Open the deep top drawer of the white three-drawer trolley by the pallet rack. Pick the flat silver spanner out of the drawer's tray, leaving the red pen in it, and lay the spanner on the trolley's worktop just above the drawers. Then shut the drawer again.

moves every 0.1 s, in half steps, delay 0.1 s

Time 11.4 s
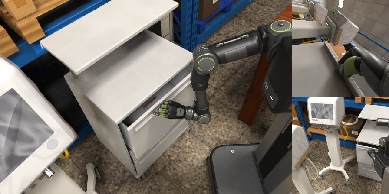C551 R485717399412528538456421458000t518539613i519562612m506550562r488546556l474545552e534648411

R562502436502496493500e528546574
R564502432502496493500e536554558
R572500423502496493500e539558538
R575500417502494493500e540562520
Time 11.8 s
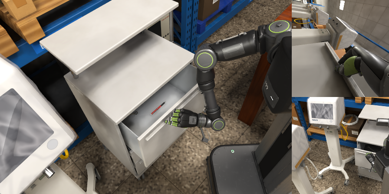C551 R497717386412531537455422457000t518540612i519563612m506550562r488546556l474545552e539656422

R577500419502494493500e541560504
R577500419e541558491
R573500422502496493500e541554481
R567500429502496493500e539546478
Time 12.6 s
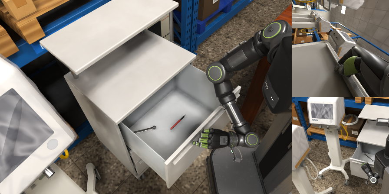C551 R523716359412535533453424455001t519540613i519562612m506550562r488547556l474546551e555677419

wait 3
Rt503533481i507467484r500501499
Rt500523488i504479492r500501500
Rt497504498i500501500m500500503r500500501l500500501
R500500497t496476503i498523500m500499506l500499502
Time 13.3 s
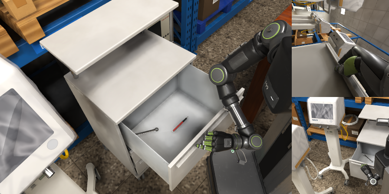C551 R526716357412535532453424455001t519540613i519563612m506550562r488548555l474546551e557679418

Rt498467503i498535497m500500506r500498505l500498503
Rt499464501m500500505r500499506l500499506
R498500501502500499500t500474498m500500504l500499505
Rt499484497i500507498m500500503r500500504l500500504
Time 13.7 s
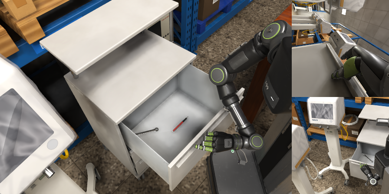C551 R526717357412536532452425454042t517513616i517593611m506550568r488546560l474544554e557679418

Rt499492498
R505496494499498498500t500501499i500495501
R521486474498488494500t500508499i500491499e510506510
R529470455499478488500t501512495i500491497e517506525
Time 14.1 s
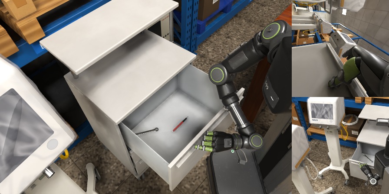C551 R526716356413536532452426454059t516499613i517599609m506550571r488546563l474544558e557678419

R522442450500468480500t501513488i501491490e500488543
R500420460498462471500t502513485i502490488e473458561
R463412488494466462500t501510488i502490491e460428583
R433420518487476457500t501510494i502491496e463406596
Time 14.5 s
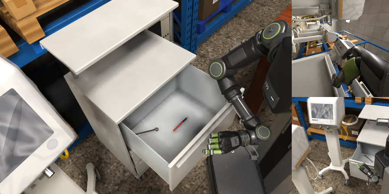C551 R529704347415551511452433443033t518517601i519582600m506550571r488546563l474544558e554672431

R414438548482492456500t500507499i500497500e485404602
R406460571479506459500t501508498i501493499m500500499r500500499l500500499
R405478583477520463500t500501500i500497500m500500501r500500501l500500501
R410488586478530464500t500501500m500500501r500500501
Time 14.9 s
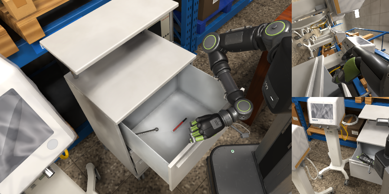C551 R514695355432573501438442447022t519525598i520576598m506550571r488546563l474544558e552658446

R414494585481536462500t500501500m500500501r500500501l500500501
R422496582484538462500t500504498i501494498m500500499r500500499l500500499e515464529
R433496571487538462500t500499500i500499500m500500499r500500499l500500499e505476514
R448494560489536466500t499500500i500501500
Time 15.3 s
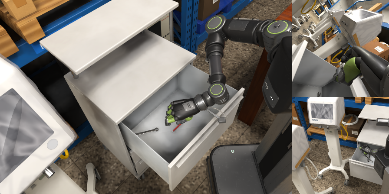C551 R496693374456590503413459475016t519528597i520571597m506550571r488546564l474544558e556647456

R464494542492528473500t500499501
R478496527495518481500
R490498513500510490500
hold
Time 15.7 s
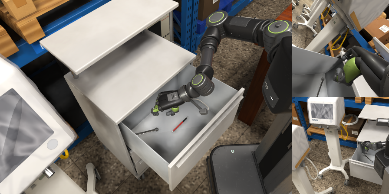C551 R489693382473596504404473491018t518527597i520573597m506550570r488546563l474544558e556644456

hold
hold
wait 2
R502502496
hold
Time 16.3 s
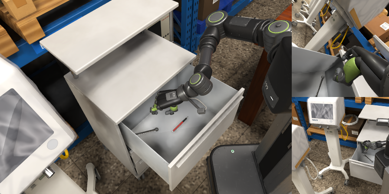C551 R489693383474596505404474493018t519527598i520573597m506550570r488546563l474544558e555644455

hold
hold
R500500500
R499508498e501512502
R500522497e501526502
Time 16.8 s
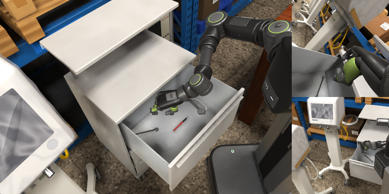C551 R489693383474596505404474493018t519527598i520573597m506550570r488546563l474544558e555645455

R500538497e500540500
R502550499e500546500
R502558499e500550500
R502554499e500550500
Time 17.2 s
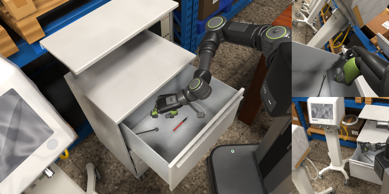C551 R489702382474596505404474493018t519527598i520573597m506550570r488546563l474544558e555654455

R500550497e500550500
R500544497e501546502
R502540499e501544502
R500542500e501544502
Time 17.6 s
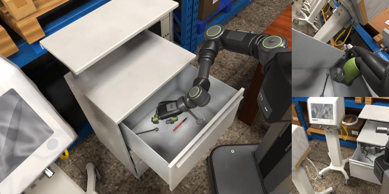C551 R489711382474596505404474493018t519527598i520573597m506550570r488546563l474544558e555661455

R500542500e501544502
R500542497e500544500
R500536497e501542502
R500522497e500532503
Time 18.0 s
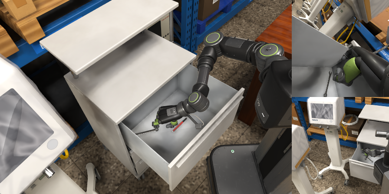C551 R489720382474596505404474493018t519527598i520573597m506550570r488546563l474544558e555670455

R502508499
hold
hold
hold
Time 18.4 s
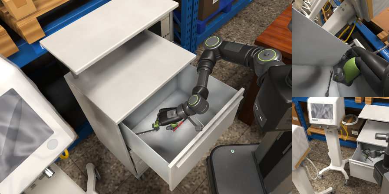C551 R489723382474596505404474493018t519527598i520573597m506550570r488546563l474544558e555674455

hold
R482518516495512496500
R461538532490524493500
R443562541483536491500
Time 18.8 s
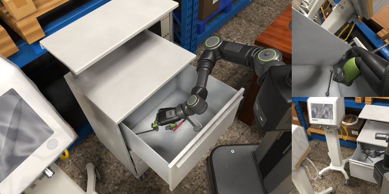C551 R487725384476597504403476499018t519527598i520573597m506550570r488546563l474544558e555674455

R438576537480544487500
R441590532480548487500e477542460
R449594532483548491500e479546456
R451592545485550494500e485542457
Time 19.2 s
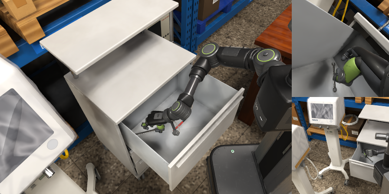C551 R475741391485599497406486530018t519527598i520573597m506550570r488546563l474544558e551680450

R450584560485552494500e486534458
R452578569485552497500
R455576567486552498500
R461576557488550501500
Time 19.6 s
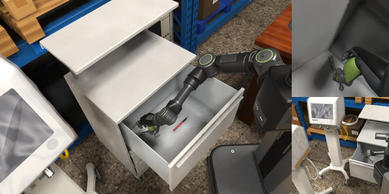C551 R465758403487599492422495562018t519527598i520573597m506550570r488546563l474544558e548687441

R471572545490548503500
R482562529491542504500
R491548514494532505500
R497526502498518504500
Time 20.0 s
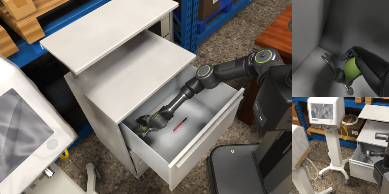C551 R459774412483598488446501584018t519527598i520573597m506550570r488546563l474544558e545694426

R500508500
hold
hold
hold
hold
